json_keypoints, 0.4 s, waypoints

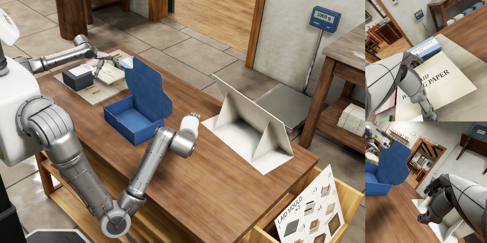R 568 -363 191, 47 29 -84, 71 44 55, 64, tips 12 11 134, 25 91 136, 6 91 136, -12 91 131. L 759 402 29, 0 -14 -99, -100 1 0, 104, tips 7 26 126, 25 -125 126, 6 -126 127, -11 -126 124. Base. Camera -336 -1125 1189, 59 52 -63, 69 -73 5
{"right": {"points": [511.7, -397.2, 291.2, 538.1, -381.2, 167.9, 597.9, -344.4, 214.1], "thumb": [12.0, 10.7, 134.0], "index": [24.7, 91.1, 135.5], "middle": [6.0, 90.9, 135.6], "ring": [-11.6, 91.2, 131.0]}, "left": {"points": [758.7, 419.4, 147.4, 697.0, 402.9, 28.4, 820.7, 401.9, 28.8], "thumb": [6.9, 25.8, 125.8], "index": [24.7, -125.5, 125.8], "middle": [6.3, -125.7, 127.1], "ring": [-11.2, -125.7, 123.9]}, "base": [0.0, 0.0, 0.000]}

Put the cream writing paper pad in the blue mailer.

{"right": {"points": [512.0, -396.6, 291.3, 538.4, -380.6, 167.9, 598.3, -343.8, 214.2], "thumb": [11.8, 10.6, 134.0], "index": [24.7, 90.4, 135.5], "middle": [6.0, 91.0, 135.6], "ring": [-11.6, 91.4, 131.0]}, "left": {"points": [758.6, 420.4, 145.4, 696.7, 402.6, 26.7, 820.4, 402.8, 26.7], "thumb": [2.8, -4.8, 133.7], "index": [23.7, -107.4, 131.8], "middle": [6.3, -111.7, 130.1], "ring": [-11.2, -115.5, 127.9]}, "base": [0.6, 0.5, 0.000]}
